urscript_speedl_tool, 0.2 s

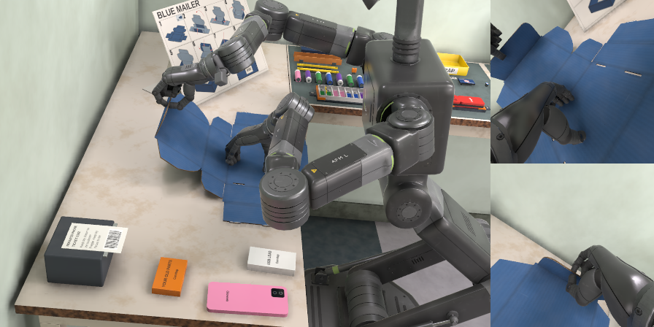R -130 722 1323, -31 95 1, -95 -31 5, 0, tips 18 41 106, 19 55 108, 6 45 63, -10 42 56, -22 42 51. L 90 858 1311, 0 100 1, 89 1 -46, 69, tips 14 -4 124, 21 -87 125, 4 -89 125, -13 -89 122, -28 -91 109. Base. Camera 1694, 5 55 83, 100 -9 0

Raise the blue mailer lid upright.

speedl(in_tool([0.000, 0.004, 0.004, 0.00, 0.00, 0.00]), a=5) # right
rq_move(255) # right
set_thumb([-0.005, -0.038, 0.020]) # right
set_index([-0.006, 0.040, 0.023]) # right
set_middle([0.000, 0.000, 0.000]) # right
set_ring([0.001, -0.006, 0.000]) # right
set_little([0.000, 0.000, 0.000]) # right
speedl(in_tool([-0.022, -0.015, -0.110, 0.00, 0.00, 0.00]), a=5) # left
rq_move(87) # left
set_thumb([0.000, 0.005, 0.000]) # left
set_index([0.000, 0.000, 0.000]) # left
set_middle([0.000, 0.000, 0.000]) # left
set_ring([0.000, 0.000, 0.000]) # left
set_little([0.000, 0.000, 0.000]) # left
set_base([0.000, 0.000, 0.00])
